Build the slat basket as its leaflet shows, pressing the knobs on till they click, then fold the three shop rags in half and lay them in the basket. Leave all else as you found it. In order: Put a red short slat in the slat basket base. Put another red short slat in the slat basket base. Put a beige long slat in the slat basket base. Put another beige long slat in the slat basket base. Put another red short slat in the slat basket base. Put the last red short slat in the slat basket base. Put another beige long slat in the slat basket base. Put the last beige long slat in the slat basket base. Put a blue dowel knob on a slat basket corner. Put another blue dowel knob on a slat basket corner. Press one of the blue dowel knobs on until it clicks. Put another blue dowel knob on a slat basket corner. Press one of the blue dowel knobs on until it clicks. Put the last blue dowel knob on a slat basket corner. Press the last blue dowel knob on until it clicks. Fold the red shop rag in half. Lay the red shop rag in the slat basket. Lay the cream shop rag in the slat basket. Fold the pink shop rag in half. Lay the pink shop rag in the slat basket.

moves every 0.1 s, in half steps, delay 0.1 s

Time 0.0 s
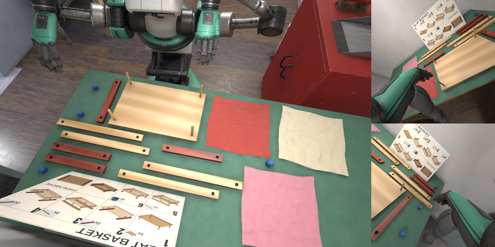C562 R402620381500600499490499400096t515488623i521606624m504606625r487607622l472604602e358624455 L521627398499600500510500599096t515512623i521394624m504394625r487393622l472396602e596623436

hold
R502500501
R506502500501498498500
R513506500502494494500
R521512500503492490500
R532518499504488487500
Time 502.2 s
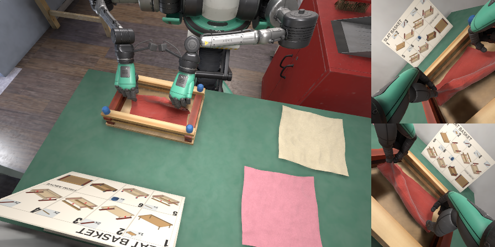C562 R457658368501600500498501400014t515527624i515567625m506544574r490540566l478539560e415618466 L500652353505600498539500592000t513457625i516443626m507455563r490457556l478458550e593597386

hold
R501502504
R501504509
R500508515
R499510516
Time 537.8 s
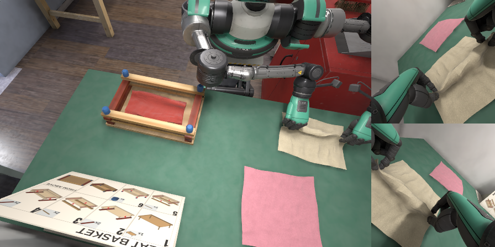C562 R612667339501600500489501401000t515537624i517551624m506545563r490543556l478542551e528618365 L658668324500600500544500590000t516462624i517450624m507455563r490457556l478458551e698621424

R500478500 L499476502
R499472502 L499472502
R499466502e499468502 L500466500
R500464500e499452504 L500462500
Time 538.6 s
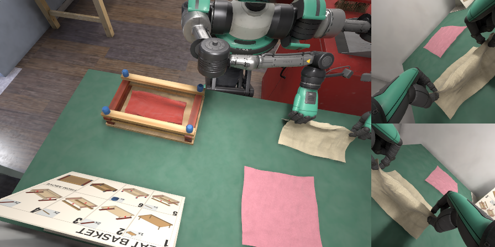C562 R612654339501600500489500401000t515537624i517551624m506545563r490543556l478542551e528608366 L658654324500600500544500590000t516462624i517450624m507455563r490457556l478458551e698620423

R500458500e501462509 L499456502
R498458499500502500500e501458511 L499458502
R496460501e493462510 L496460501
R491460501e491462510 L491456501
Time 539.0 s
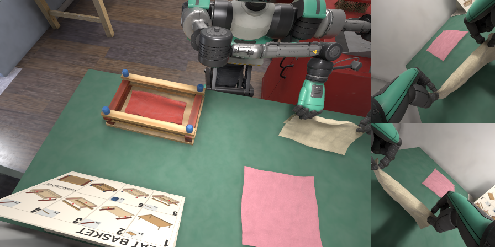C562 R612646339501600500489500401000t515537624i517551624m506545563r490543556l478542551e528599368 L658646324500600499544501590000t516462624i517450624m507455563r490457556l478458551e698620422

R487458502e486462512 L484458504
R482456503e480466511 L482456505
R477460508e477474508 L477460508
R471460506e467468511 L471460506
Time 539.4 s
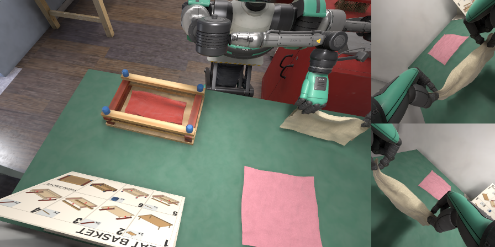C562 R609637339501600500489500401000t515537624i517551624m506545563r490543556l478542551e526592370 L654637325500600499544501590000t516462624i517450624m507455563r490457556l478458551e698618419

R467460507e466462515 L466460508
R462460509e462464515 L462458509
R459462510501500498500 L459462510
R459462510 L457464510
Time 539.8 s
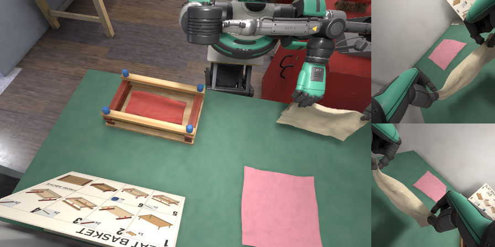C562 R601629341501600500489500401000t515537624i517551624m506545563r490543556l478542551e519585373 L647629326500600499544501590000t516462624i517450624m507455563r490457556l478458551e697617415

R455466509 L455468511
R450472512 L450470512
R445476515 L443476514
R439480515 L439480515500498500500
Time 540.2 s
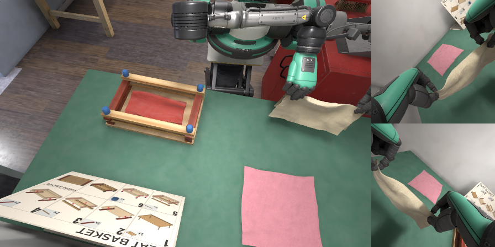C562 R592623343502600500489500401000t515537624i517551624m506545563r490543556l478542551e509582374 L637622329500600499545501590000t516462624i517450624m507455563r490457556l478458551e696614410

R435484516e437496514 L436484516e487478475
R433490515502498501500e434498517 L432488517
R430492516e431502521 L430492518
R428494518 L427496519
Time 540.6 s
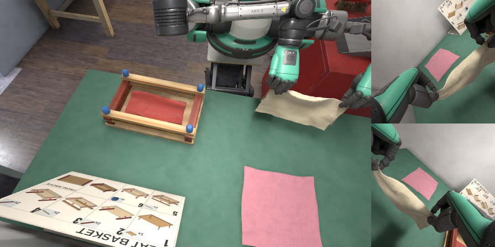C562 R578620346502600500490500401000t515537624i517551624m506545563r490543556l478542551e496582377 L623619332500600499544501590000t516462624i517450624m507455563r490457556l478458551e694610403

R426496517 L428496518
R428494518 L428494518
R427494519 L427494519499498502500
R427494519 L427494519
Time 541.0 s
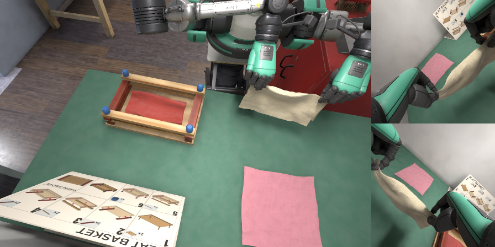C562 R563619350502600500490500401000t515537624i517551624m506545563r490543556l478542551e482584382 L608618336500600499544501590000t516462624i517450624m507455563r490457556l478458551e689605395

R426496517502498501500e437516543 L428494518
R426496517 L426494517e460464459
R428494518 L428496518
R430494518 L430494518
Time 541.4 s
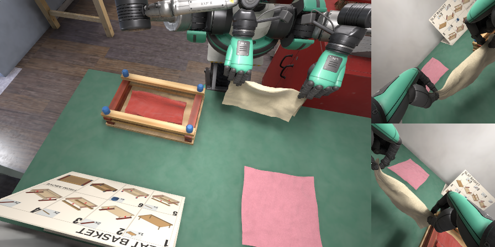C562 R547618353502600500491500400000t515537624i517551624m506545563r490543556l478542551e467588391 L593617339500600499543501590000t516462624i517450624m507455563r490457556l478458551e682599386

R431498519 L431498519500498500500
R432498517 L432498517
R435498516500498500500 L435498516
R436500516 L436500516e449470474
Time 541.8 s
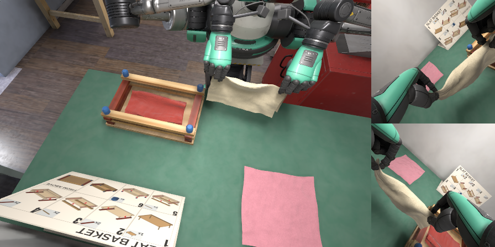C562 R533617356502600500491500400000t515537624i517551624m506545563r490543556l478542551e456594401 L578617343500600499542501591000t516462624i517450624m507455563r490457556l478458551e673593378

R439500515 L438500517
R439502515 L441500515
R439502515 L441502515
R441502515502498501500 L441504515
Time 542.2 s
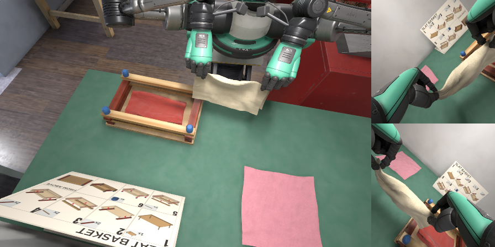C562 R520618359502600500492500400000t515537624i517551624m506545563r490543556l478542551e448601413 L565617346500600499542501591000t516462624i517450624m507455563r490457556l478458551e662587372

R441502513 L441502515
R441502513 L441502515e443478487
R441502515 L441502515500498500500e442476491
R441504515 L441502515
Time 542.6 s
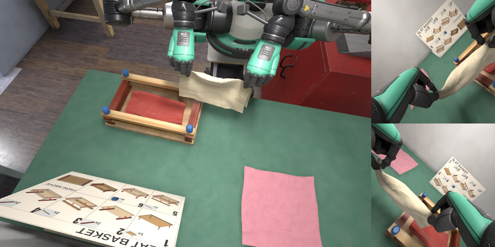C562 R507618362502600500492500400000t515537624i517551624m506545563r490543556l478542551e443607425 L553618349500600499542501591000t516462624i517450624m507455563r490457556l478458551e650583368

R441504515 L441504515
R441502513 L440502513
R441502513 L441502513
R441502513500498500500 L441502515
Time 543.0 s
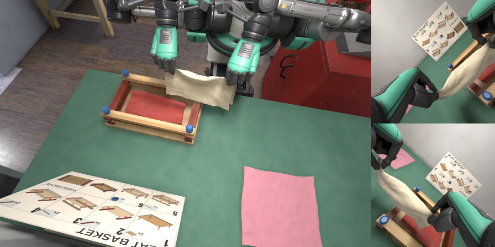C562 R495619365501600500492500400000t515537624i517551624m506545563r490543556l478542551e442613438 L540619352500600499541500591000t516462624i517450624m507455563r490457556l478458551e638580366

R441502515 L441502515e443486503
R441502515 L441502515499498502500
R441504515 L441502515
R441504513 L441504515
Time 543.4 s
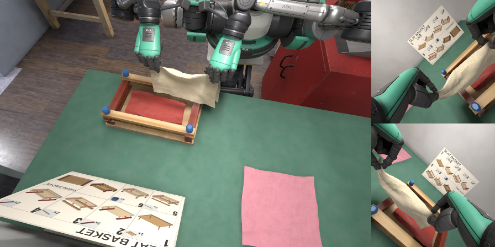C562 R482620368501600500493500400000t515537624i517551624m506545563r490543556l478542551e442618449 L528619355500600499541501591000t516462624i517450624m507455563r490457556l478458551e625578366

R440502513e507522533 L441502513
R441502513500500500500 L441502513
R441502513 L443502516e445486523
R445504515500498500500 L445502517e448476532
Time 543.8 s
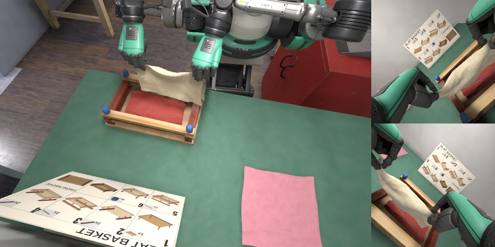C562 R470621370502600500493500400000t515537624i517551624m506545563r490543556l478542551e444622457 L515620358500600499541500591000t516462624i517450624m507455563r490457556l478458551e612578368

R450502514 L450502514e454484528
R457502512 L457502510
R467502507 L467502507
R474500504 L473500506
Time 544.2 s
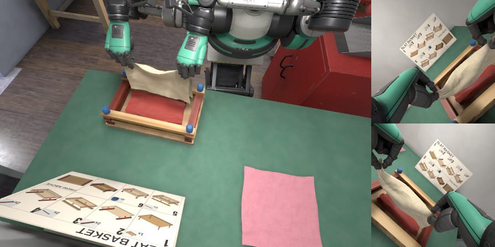C562 R459621373502600500494500400000t515537624i517551624m506545563r490543556l478542551e446625461 L505621360500600499540501591000t516462624i517450624m507455563r490457556l478458551e602575373

R482500505 L482500505
R488500505 L488500505
hold
R500498500
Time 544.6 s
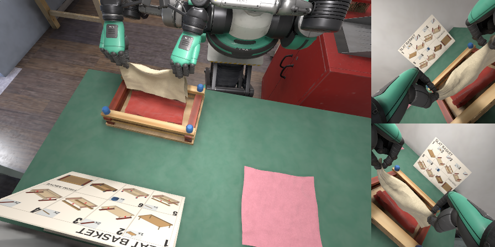C562 R456621373501600500494500400000t515537624i517551624m506545563r490543556l478542551e446625463 L502621361500600499541501591000t516462624i517450624m507455563r490457556l478458551e598576374

L501498498500498500500
hold
hold
hold
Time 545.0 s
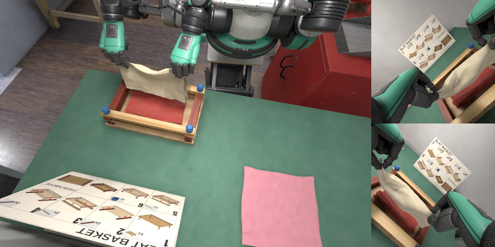C562 R456621373501600500494500400000t515537624i517551624m506545563r490543556l478542551e446625463 L501621361500600499540501592000t516462624i517450624m507455563r490457556l478458551e597576374

hold
hold
hold
hold
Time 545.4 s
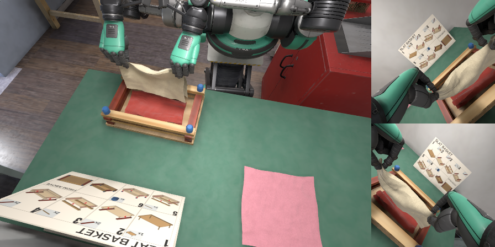C562 R456621373501600500494500400000t515537624i517551624m506545563r490543556l478542551e446625463 L501621361500600499540501592000t516462624i517450624m507455563r490457556l478458551e597576374

hold
hold
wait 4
R499502502 L501504504
R501508504 L502508507
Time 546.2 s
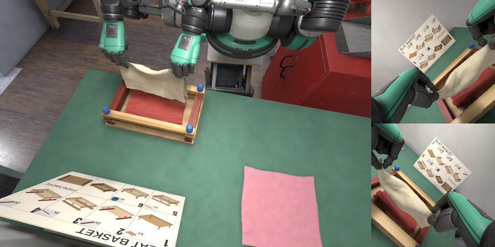C562 R456621373501600500494500400000t515537624i517551624m506545563r490543556l478542551e446625463 L501621361500600499540501592000t516462624i517450624m507455563r490457556l478458551e597576374

R501516509 L503514511
R503520511 L504520516
R502522513 L505524518
R504524514 L504526520
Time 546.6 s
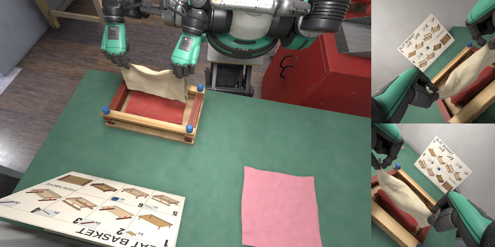C562 R456624375501600500494500400000t515537624i517551624m506545563r490543556l478542551e447626466 L502624363500600499540501592000t516462624i517450624m507455563r490457556l478458551e598576374

R503526511501500498500 L505524518
R503526509e509514517 L504524516
R500522506e509514511 L503522509e499498502
R499520502 L501520504
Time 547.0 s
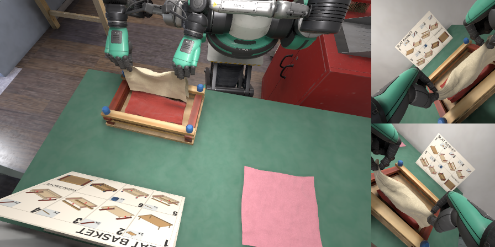C562 R456630377502600500494500400000t515537624i517551624m506545563r490543556l478542551e450629470 L503629367500600499540501592000t516462624i517450624m507455563r490457556l478458551e598577373

R501516498 L500516500
R501518498 L501518498
R498516493 L498516493
R497514491 L497514491
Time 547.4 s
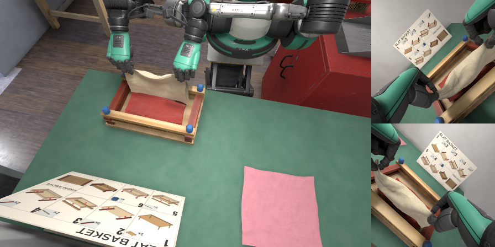C562 R456634377502600500494500400000t515537624i517551624m506545563r490543556l478542551e451630472 L503633367500600499540501592000t516462624i517450624m507455563r490457556l478458551e597577373

R497514489 L497514489
R498512487 L498512487
R498510487 L498512487
R497510489 L498510487
